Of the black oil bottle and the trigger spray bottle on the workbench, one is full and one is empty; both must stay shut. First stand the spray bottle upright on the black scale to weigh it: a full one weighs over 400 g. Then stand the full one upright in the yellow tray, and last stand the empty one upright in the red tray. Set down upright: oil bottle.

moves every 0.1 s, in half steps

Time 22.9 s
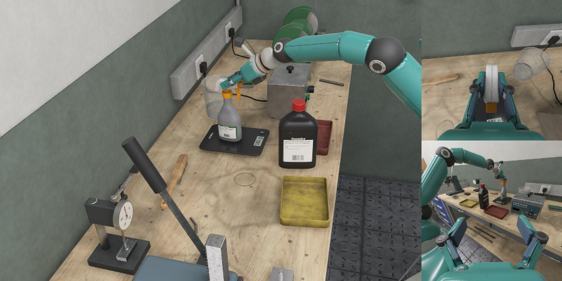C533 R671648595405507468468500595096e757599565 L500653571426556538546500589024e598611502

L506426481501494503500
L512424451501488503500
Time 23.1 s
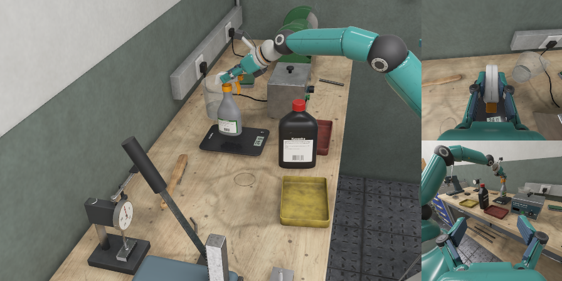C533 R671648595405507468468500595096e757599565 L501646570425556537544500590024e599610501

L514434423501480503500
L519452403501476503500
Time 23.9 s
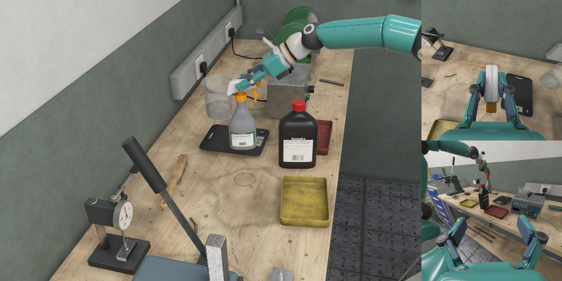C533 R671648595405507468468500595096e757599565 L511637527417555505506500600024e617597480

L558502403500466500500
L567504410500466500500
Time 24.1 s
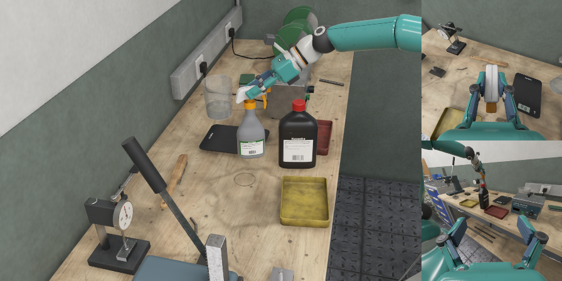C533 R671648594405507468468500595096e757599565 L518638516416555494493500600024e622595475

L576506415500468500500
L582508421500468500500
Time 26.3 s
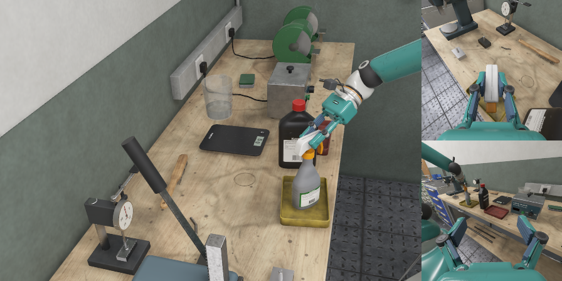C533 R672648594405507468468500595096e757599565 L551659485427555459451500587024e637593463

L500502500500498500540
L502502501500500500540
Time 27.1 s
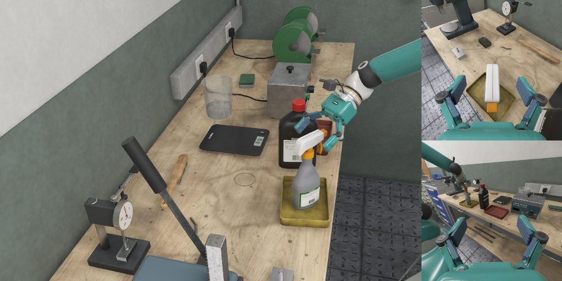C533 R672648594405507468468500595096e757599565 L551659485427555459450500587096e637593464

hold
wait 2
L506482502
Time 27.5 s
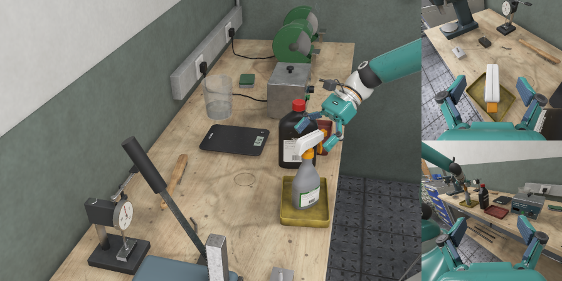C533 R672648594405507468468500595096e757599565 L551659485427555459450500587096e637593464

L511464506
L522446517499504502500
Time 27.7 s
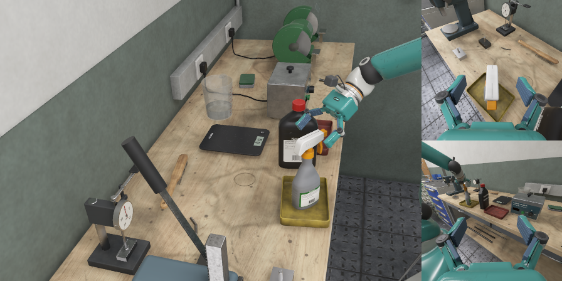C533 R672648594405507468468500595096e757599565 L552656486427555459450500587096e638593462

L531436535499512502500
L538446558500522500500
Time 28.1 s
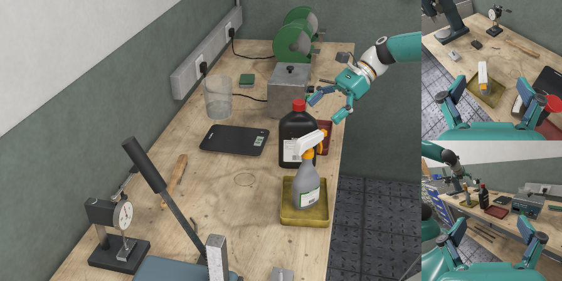C533 R672648594405507468468500595096e757599565 L560645498422555470464499593096e639595454

L543498589501538496500
L541508587499538497500
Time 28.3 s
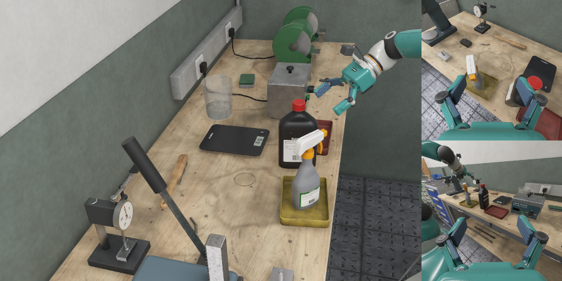C533 R672648594405507468468500595096e757599565 L565644508419556482478499597096e637597453

L541512587499538497500
L537516581501536498500
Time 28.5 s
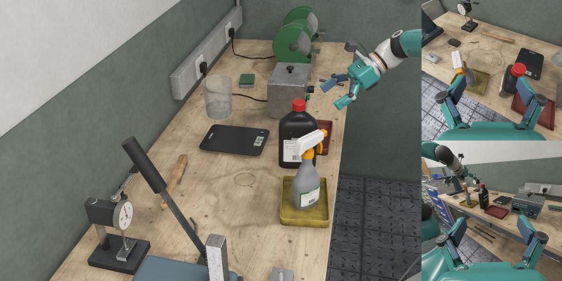C533 R672648594405507468468500595096e757599565 L569646517418556493491500600096e634597453

L533516574501532498500
L525512554501524498500
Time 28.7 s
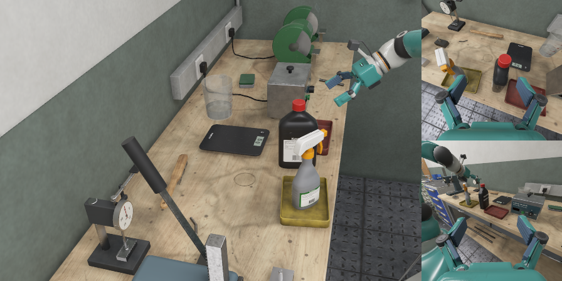C533 R672648594405507468468500595096e757599565 L573648525418557503503500600096e632597455

L516506537501516498500
L509502518501508498500
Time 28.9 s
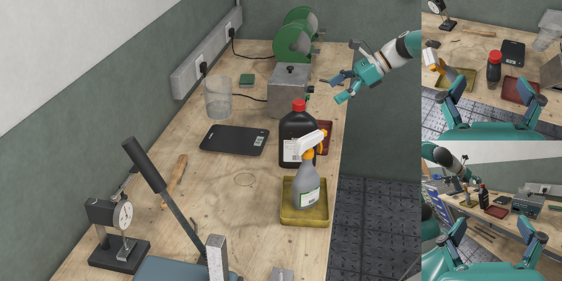C533 R672648594405507468468500595096e757599565 L575649530418557508509500600096e631597456

hold
L500498500
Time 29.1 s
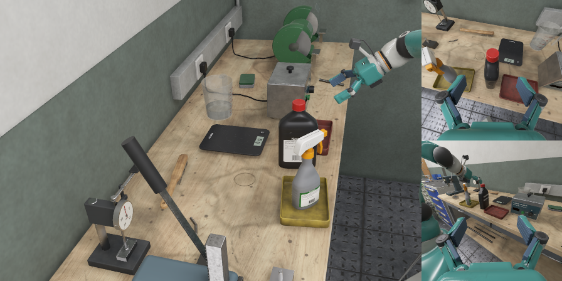C533 R672648594405507468468500595096e757599565 L575649530419557509511500599096e631597456

hold
hold
hold
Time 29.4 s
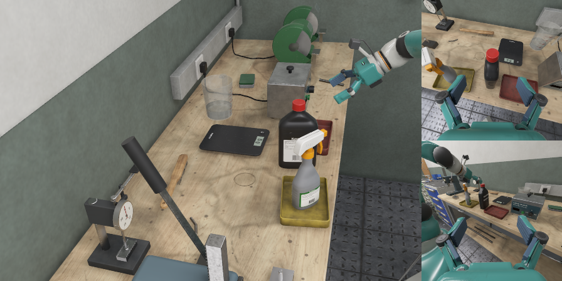C533 R672648594405507468468500595096e757599565 L575649530419557509511500599096e631597456

L494510500
L487524500
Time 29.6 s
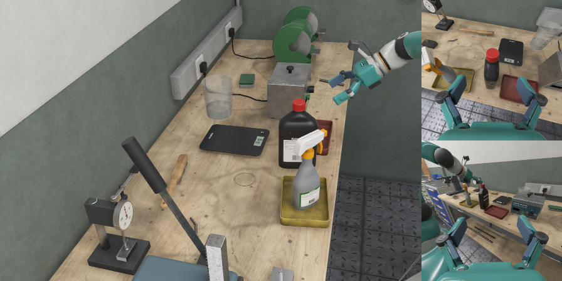C533 R672648594405507468468500595096e757599565 L574651530419557509510500599096e631596457

L479540501
L470552503
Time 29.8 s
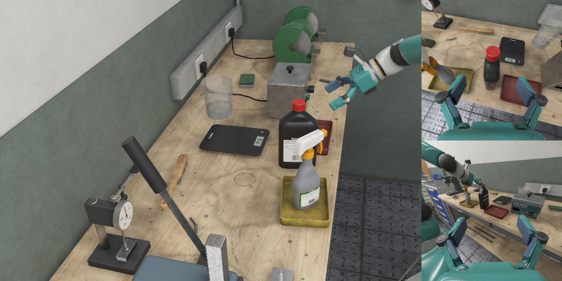C533 R672648594405507468468500595096e757599565 L571656531419557509510500599096e631595459

L459560504
L450560505
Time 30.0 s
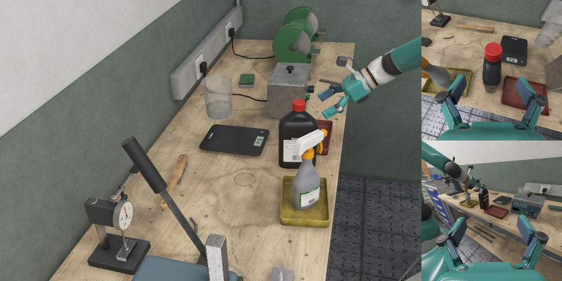C533 R672648594405507468468500595096e757599565 L566663531419557508510500599096e630594464

L450550505
L453538504
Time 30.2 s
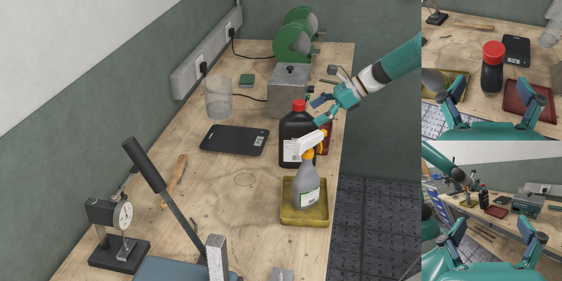C533 R672648594405507468468500595096e757599565 L561668532419558508510500599096e628594470

L459528504
L465522504
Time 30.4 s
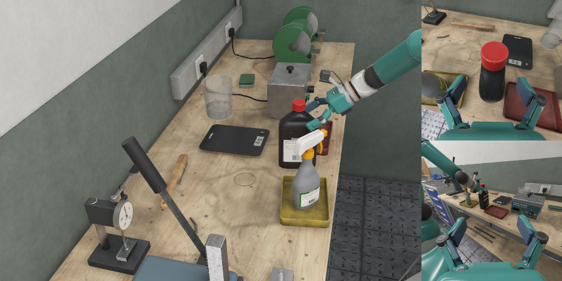C533 R672648594405507468468500595096e757599565 L557671532419558509511500599096e625594473

L476514503
L485508501
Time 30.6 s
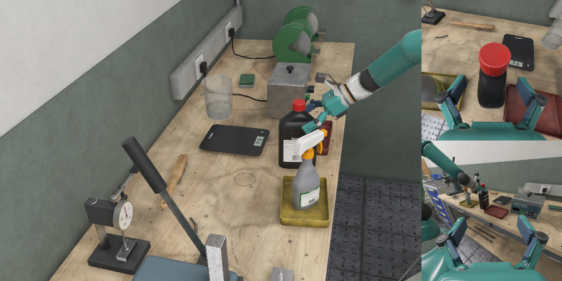C533 R672648594405507468468500595096e757599565 L554673533419558509511500599096e624594476

L492502499
hold
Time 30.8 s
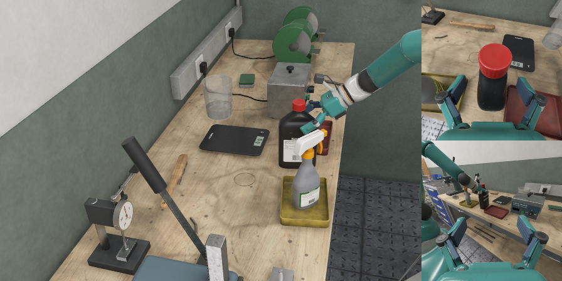C533 R672648594405507468468500595096e757599565 L553674533419558509510500599096e623594476

hold
L502496501500500500460
L500496500500500500460
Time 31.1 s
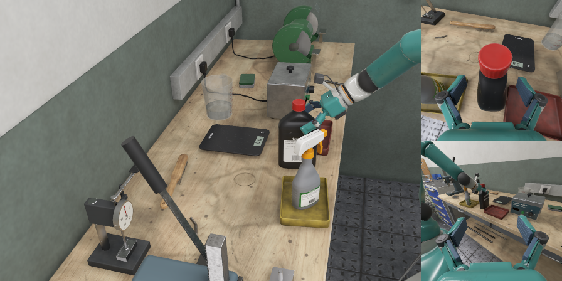C533 R672648594405507468468500595096e757599565 L553673533419558509511500599096e623594476

L501496498500500500460
L501498498
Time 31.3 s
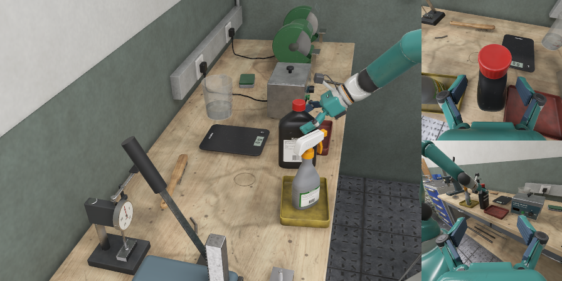C533 R672648594405507468468500595096e757599565 L553673533419558509511500599091e623594476

L500498500500500500462
L500498500
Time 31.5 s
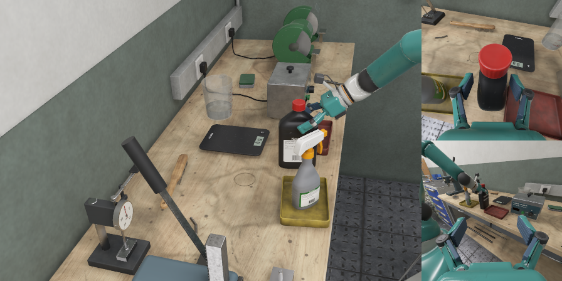C533 R672648594405507468468500595096e757599565 L553673533419558509511500599066e623594476

hold
hold
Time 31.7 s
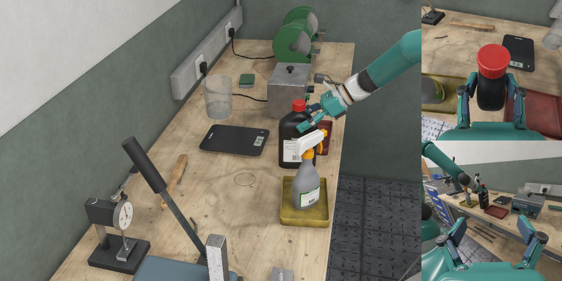C533 R672648594405507468468500595096e757599565 L553673533419557509511500599056e623594476

hold
L501498498500500500496
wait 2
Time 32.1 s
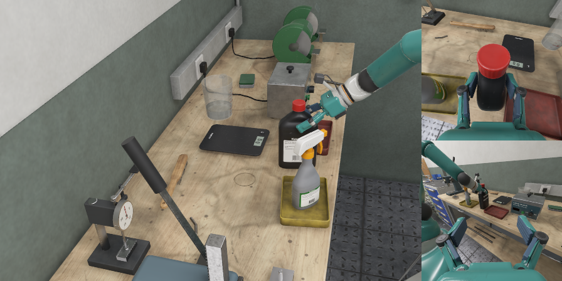C533 R672648594405507468468500595096e757599565 L553673533419557509511500599056e623594476

L500486500
L500470500500502500500
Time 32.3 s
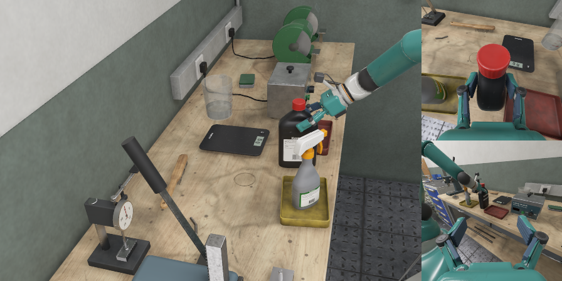C533 R671648594405507468468500595096e757599565 L553672533419558509511500599056e624594476

L503450503501506503500
L506438508501512503500
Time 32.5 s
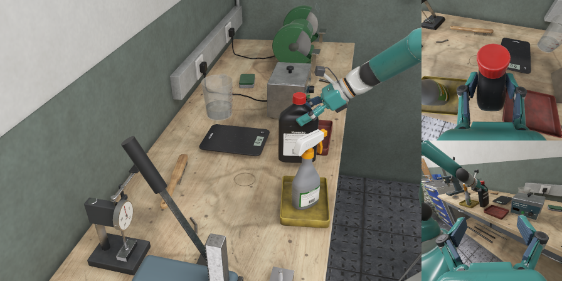C533 R672648594405507468468500595096e757599565 L554666533419557511514500599056e626594473

L509442518501522503500
L511456525501530503500
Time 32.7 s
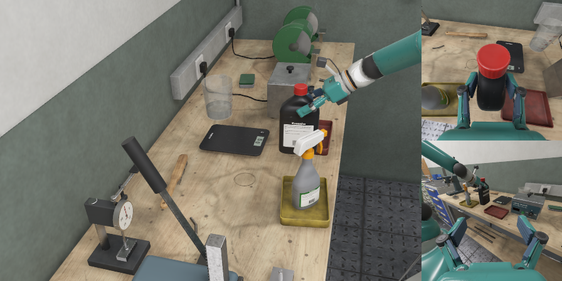C533 R672648594405507468468500595096e757599565 L555660536420556519523500597056e629594468

L512470529503534505500
L510480528503536505500
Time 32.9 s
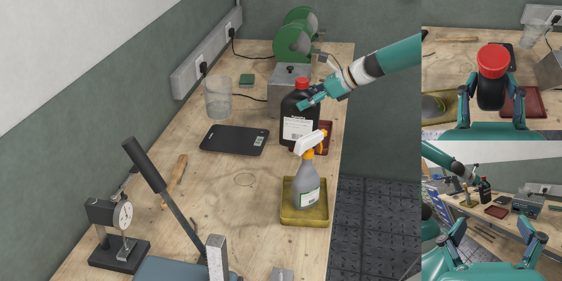C533 R672648594405507468468500595096e757599565 L556658539422554530536499593056e632594465

L510488526503538503500
L513490525501538503500
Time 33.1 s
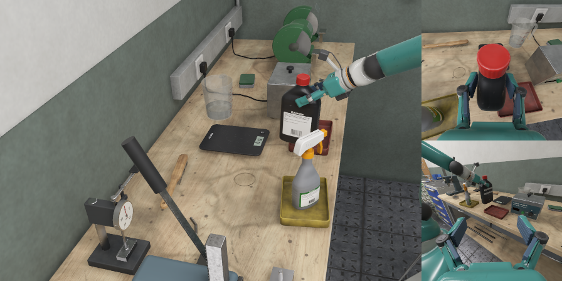C533 R672648594405507468468500595096e757599565 L557657542427553542549499587056e634594463

L513492525499538504500
L512492527501536503500
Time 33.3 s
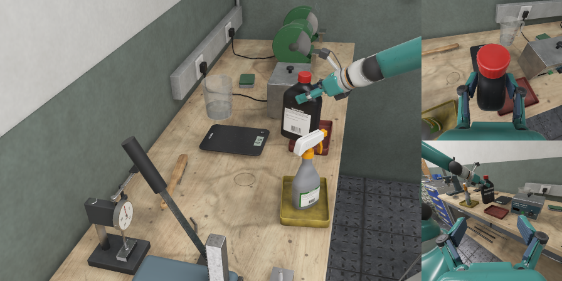C533 R672648594405507468468500595096e757599565 L558656545432553552561500579056e635593463

L515492532502536501500
L518492535501536498500
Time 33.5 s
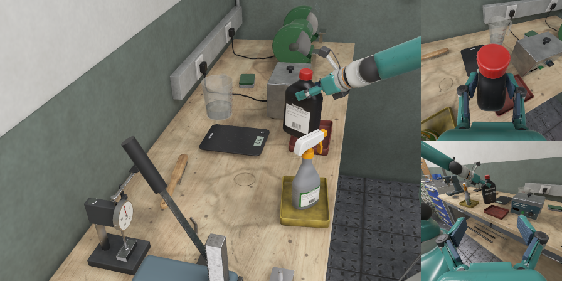C533 R672648594405507468468500595096e757599565 L560656548440552561571500570056e636593463

L520494536499536497500
L519496538498536499500
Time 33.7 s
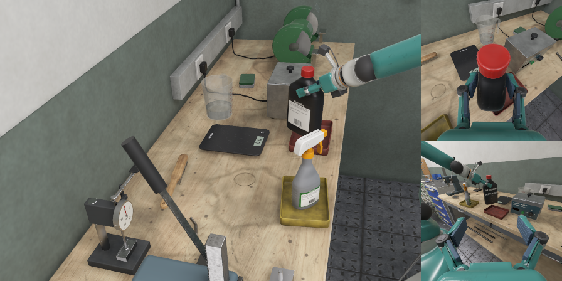C533 R672648594405507468468500595096e757599565 L562656552449554568580500560056e635593464

L520498536498538499500
L519500533498538499500
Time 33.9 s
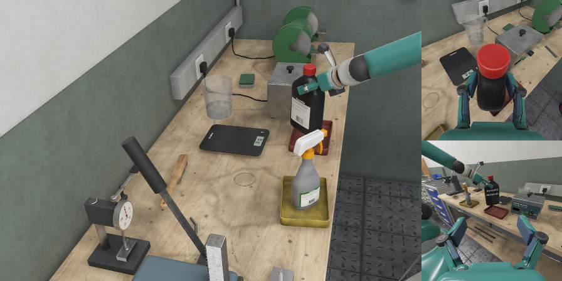C533 R672648594405507468468500595096e757599565 L564656556460554574588500548056e633593466

L516500528498536499500
L515502524496536499500
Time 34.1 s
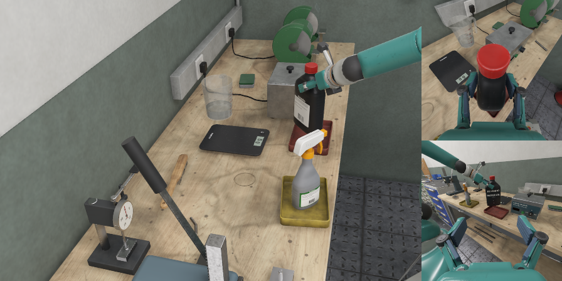C533 R672648594405507468468500595096e757599565 L566656560470555578594500535056e631593468

L515502524496536499500
L515506526496536499500
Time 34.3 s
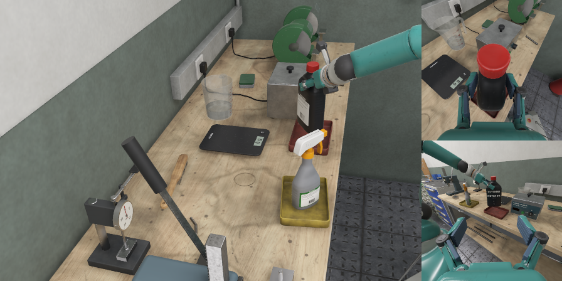C533 R672648594405507468468500595096e757599565 L567657561479557580597500526056e628594471

L515510526498534499500
L514514523500528500500
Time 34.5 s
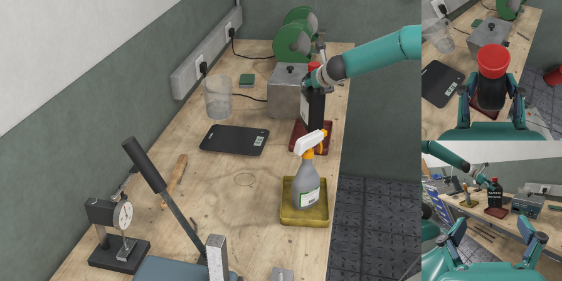C533 R672648594405507468468500595096e757599565 L569658564490558581599500512056e624594474

L508518513502518501500
L504520506500510500500
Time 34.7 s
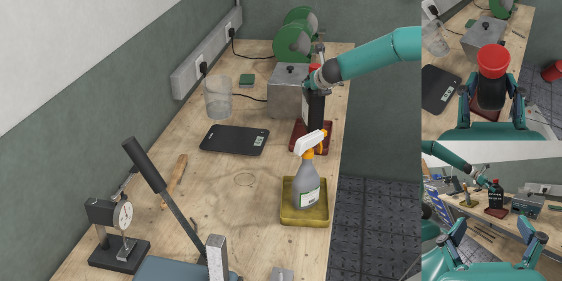C533 R672648594405507468468500595096e757599565 L570661566496557582600500504056e621595476

L504512501500504500500
L502502501
